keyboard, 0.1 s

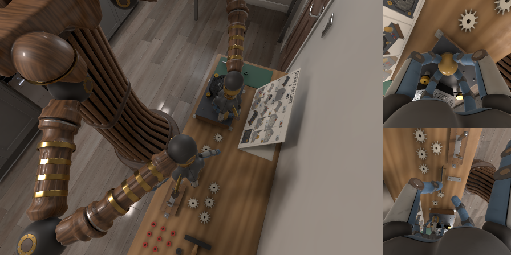R -34 802 168, 0 100 0, -49 0 87, 40, tips 0 -30 179, 144 0 159, 0 30 179, -146 0 157. L 164 964 515, 0 100 0, -47 0 -88, 44, tips 0 33 178, 30 -3 178, -3 -31 178, -34 2 179. Base. Camera 1938, -2 91 41, 100 2 0

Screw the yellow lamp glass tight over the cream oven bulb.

R> x1 L> e4 x15 index 1 1 0 middle 1 0 0
